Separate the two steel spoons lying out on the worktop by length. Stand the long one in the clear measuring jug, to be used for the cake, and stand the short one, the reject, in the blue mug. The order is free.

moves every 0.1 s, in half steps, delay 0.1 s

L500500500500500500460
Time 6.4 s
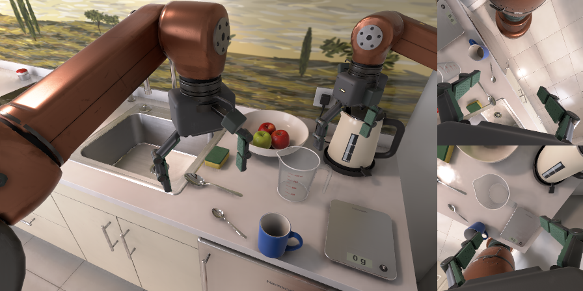C536 R581601393500600500593500538138e648560344 L496589347500600500407500462138e450549277

L505510507502498500460
L512528516504494502460
L522554531505488505460
L531576544507484507460
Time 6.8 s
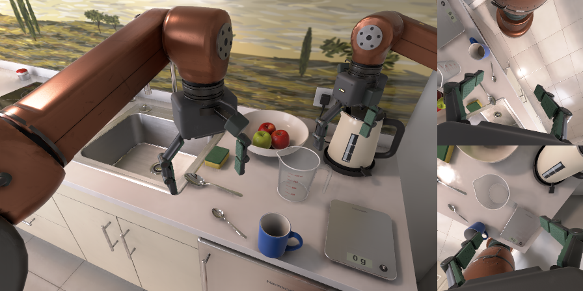C536 R581601393500600500593500538138e648560344 L497591348499600501408500460122e451549277

L538592551511482507460e520504531
L538596553513480508460e524504531
R500498498 L538600551513480506460e528504534
L536600551513480506460e529508540
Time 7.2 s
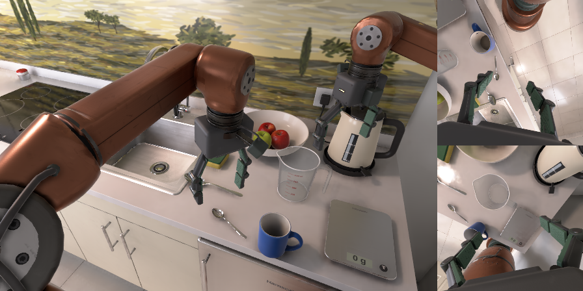C536 R581601393500600500593500537138e648560344 L503607357494600507413498450086e454550283

L534604549511480505460e531508542
L532604546513480506462
L531606542513480506500
L527610538513480508500
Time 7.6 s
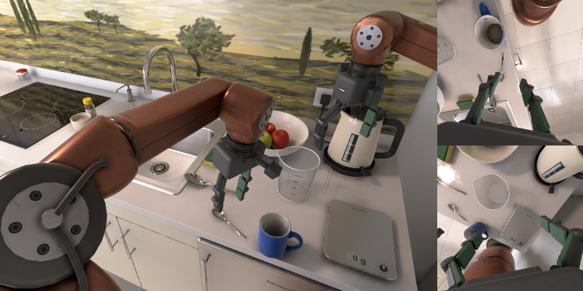C536 R581601393500600500593500537138e648560344 L509625366489599512420498440050e460551290

L522610533511480507500e541514543
L517608526511482505500e541514539
L512594518510486503500
L507576507
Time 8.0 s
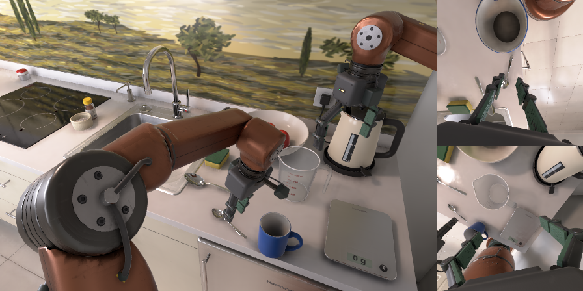C536 R581601393500600500593500537138e648560344 L513647372482597517428499430034e468555300

L504550502
L500524500
hold
hold
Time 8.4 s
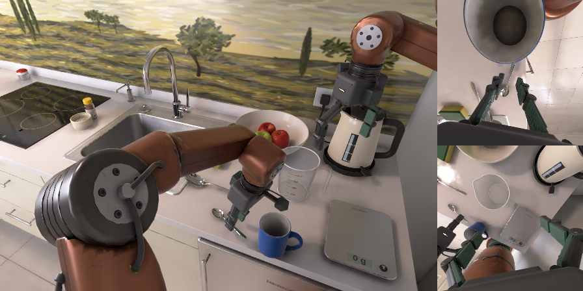C536 R581601393500600500593500538138e648560344 L513653372482597518429500429034e469557302

hold
L500500500500500500489
L500502500
L500508500
L500512500
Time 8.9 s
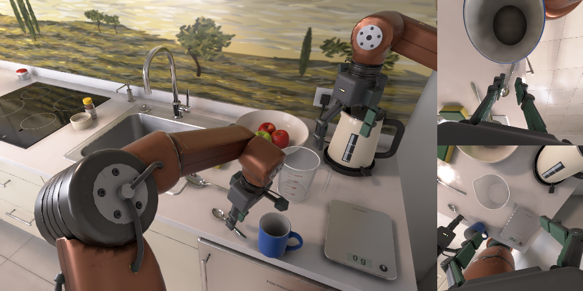C536 R581601393500600500593500537138e648560344 L513653372482597518429500429025e469557302

L500514498
L500514498
L500512498
L500514500
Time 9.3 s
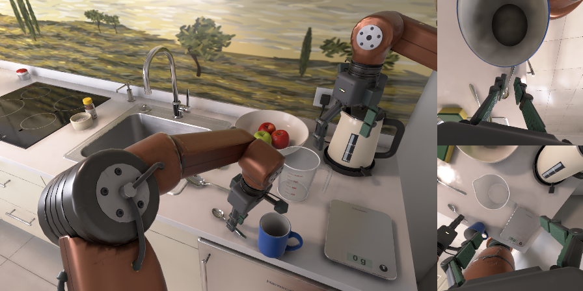C536 R581601393500600500593500537138e648560344 L513656372482597518429500429023e469557303

L500514500
L498514500
L498512498
L500512498
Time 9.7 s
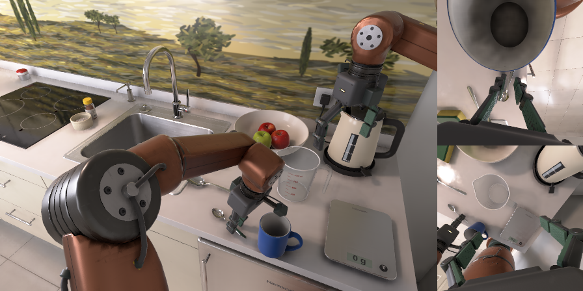C536 R581601393500600500593500537138e648560344 L513658372482597518429500429023e469559305

L500514498
L500514500
L500500500
hold
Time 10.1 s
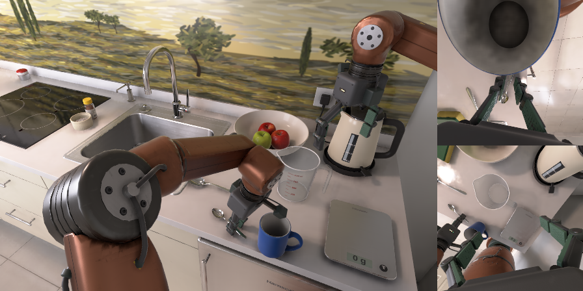C536 R581601393500600500593500538138e648560344 L513659372482597518429500429023e469559305

hold
hold
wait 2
L500500500500500500490
L500500500500500500490
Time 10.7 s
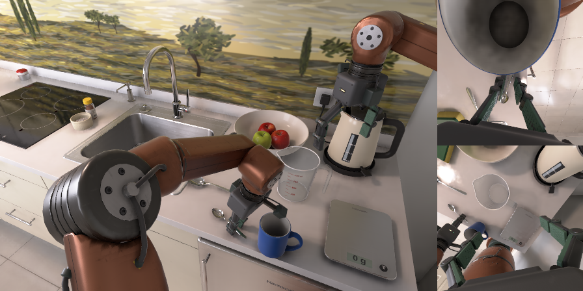C536 R581601393500600500593500538138e648560344 L513659372482597518429500429023e469559305

L500500500500500500490
L500500498500500500480
hold
hold
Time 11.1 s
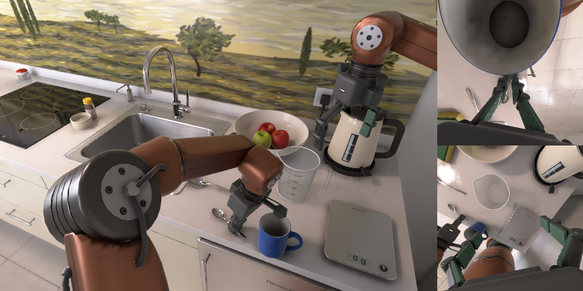C536 R581601393500600500593500537138e648560344 L513660372482597518429500429009e469559305

L498498500
hold
hold
hold
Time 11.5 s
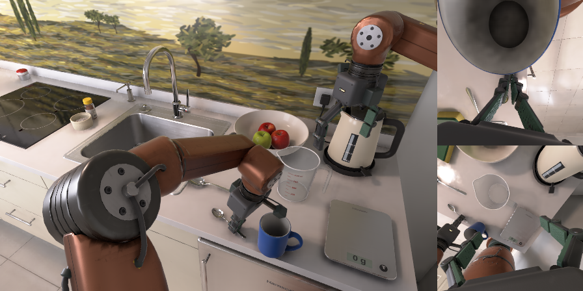C536 R581601393500600500593500537138e648560344 L513659372482597518429500429007e469559305

L502482498
L502462498498500498500
L504434499491500489500
L504414499482498480500
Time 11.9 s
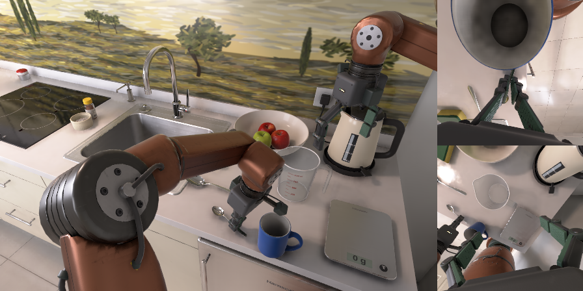C536 R581601393500600500593500538138e648560344 L514656372483597517429500429007e468559304

L508398499475496473500e465508490
L512390498472494468500
L519388492472494466500
L526390487470494466500
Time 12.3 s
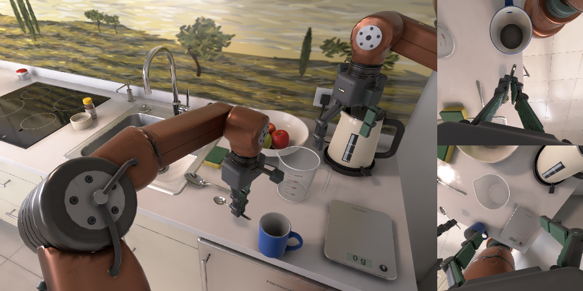C536 R581601393500600500593500537138e648560344 L516636372501600501432502427007e461560302

L528398483470496466500e494516513
L533406480470496466500e502516518
L539416479470496464500e503518521
L543424475470494464500
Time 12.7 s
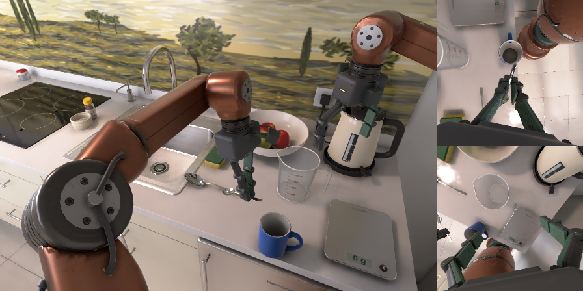C536 R581601393500600500593500537138e648560344 L520620369520597487434503425007e460562304

L546438474468494464500
L546448472468494466500
L546462470468494466500
L546472470468494466500
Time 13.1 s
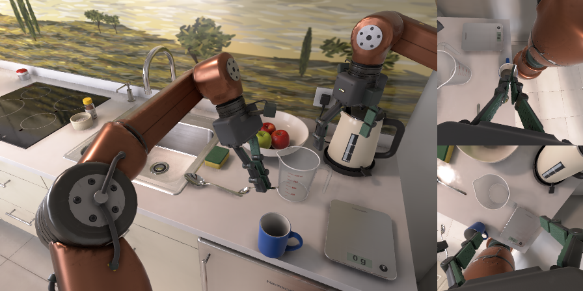C536 R581601393500600500593500538138e648560344 L529609364542585469437503422007e460568309

L546486472470494464500
L542498473470496464500e472544517
L537510476470496464500e468548514
L533518480472496468500
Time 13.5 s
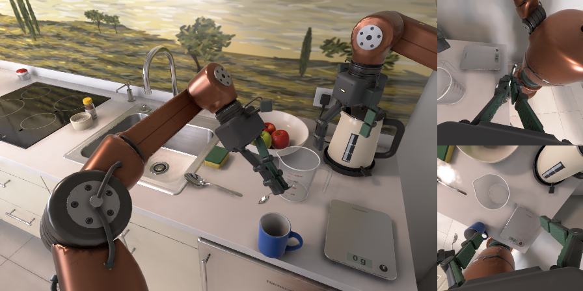C536 R581601393500600500593500537138e648560344 L536608360559568457440501420007e455575312

L524522485477494473500
L518522488482496480500
hold
hold
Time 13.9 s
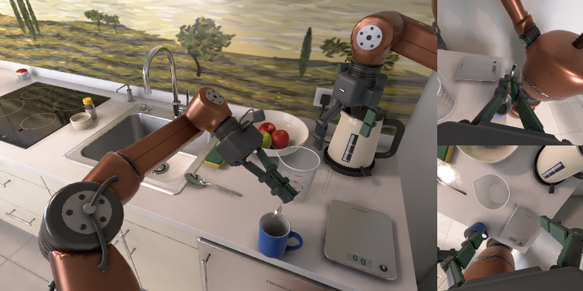C536 R581601393500600500593500537138e648561344 L540611358568554451442500418007e451581313

L500500498498500498500
L500500498
hold
L500504500
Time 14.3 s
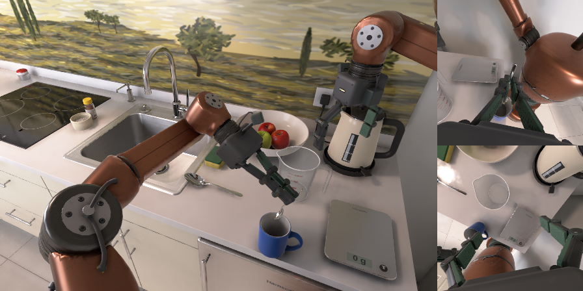C536 R581601393500600500593500537138e648560344 L540611357569552451442500418007e450583314

L498520502
L496542501
L494568503e485526504
L491584505e485534508
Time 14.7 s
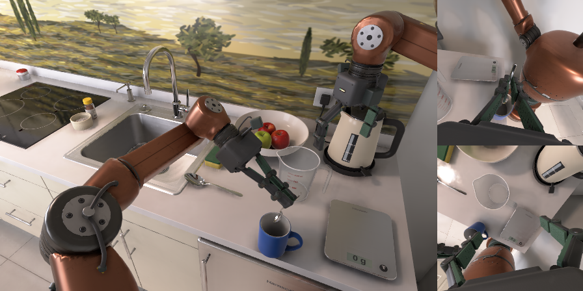C536 R581601393500600500593500538138e648561344 L539618358569552451442500419007e449586314

L493588505e485532508
L494582503
L494570501
L496558501
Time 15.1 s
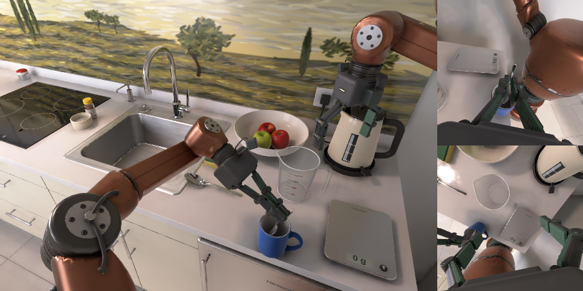C536 R581601393500600500593500538138e648560344 L538632359569552450442500419007e447592316

L496544503
L498532502
L498518500
hold
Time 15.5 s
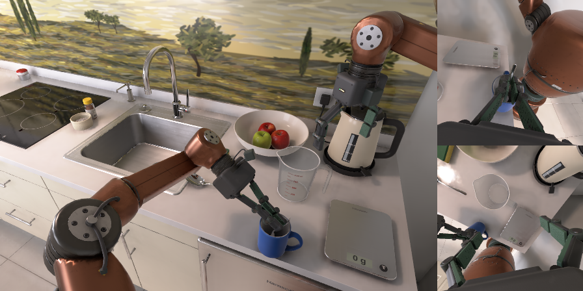C536 R581601393500600500593500537138e648560344 L538639359569552450442500419007e446596317

hold
hold
L500498500502500500512
hold
hold
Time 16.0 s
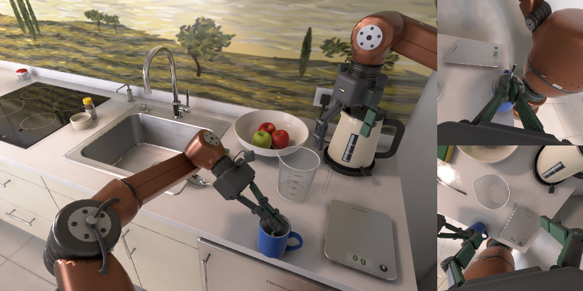C536 R581601393500600500593500537138e648560344 L538639359569553451442500418008e446596317

L500500498
L498498500
L489482507
L478462515500500500515e506484499
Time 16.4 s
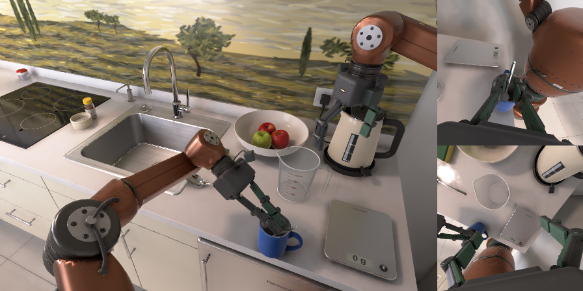C536 R581601393500600500593500537138e648560344 L538639359569553451442500418019e446596317

L462434527e512474498
L449418534e514474502
L451418534e518478502
L461434525
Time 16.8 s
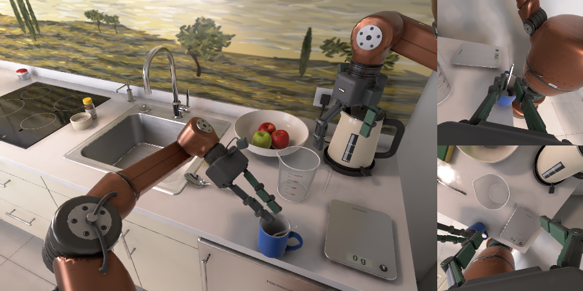C536 R581601393500600500593500537138e648560344 L532630363569553451442500418031e447592316

L478462515
L489482507
hold
hold
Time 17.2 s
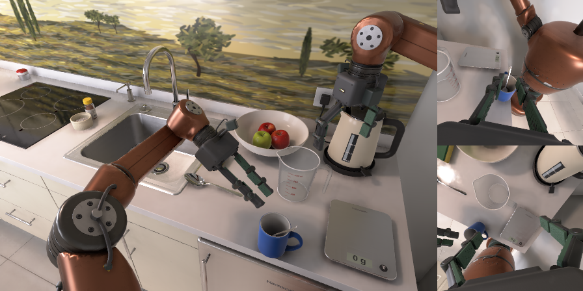C536 R581601393500600500593500537138e648560344 L527621367569553451442500418034e449590317

hold
R514498486e516512498 L497504512503498508500
R528496469e537524497 L489508523508496515500
R547492449e555538495 L483512540513494526500
